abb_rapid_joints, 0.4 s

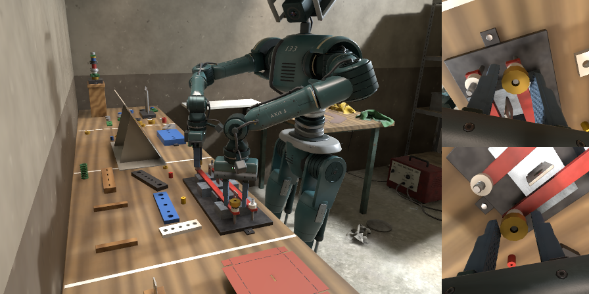R joints 78 5 -99 75 -98 77 -82, 463 36 931, -1 0 -100, 44 90 0, 37. L joints 88 62 -112 91 88 -66 91, 460 372 930, 0 0 -100, 87 -49 0, 37. Torso joints 499. Base. Camera 792 1128 1344, -34 -89 -30, -94 35 1
T_ROB_R: MoveAbsJ [78.4,4.8,-99.3,74.7,-98.3,77.1,-82.2], vmax, fine, tool0;
T_ROB_R: g_MoveTo 37.1;
T_ROB_L: MoveAbsJ [87.8,61.6,-111.9,91.3,88.4,-66.2,90.7], vmax, fine, tool0;
T_ROB_L: g_MoveTo 36.8;
Set_torso [498.7];
Set_base [0.0,0.0,0.0];

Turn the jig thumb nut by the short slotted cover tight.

T_ROB_R: MoveAbsJ [79.7,4.6,-101.1,74.7,-96.6,76.0,-132.5], vmax, fine, tool0;
T_ROB_L: MoveAbsJ [88.4,61.5,-112.5,91.4,88.6,-66.2,143.4], vmax, fine, tool0;
Set_torso [497.8];
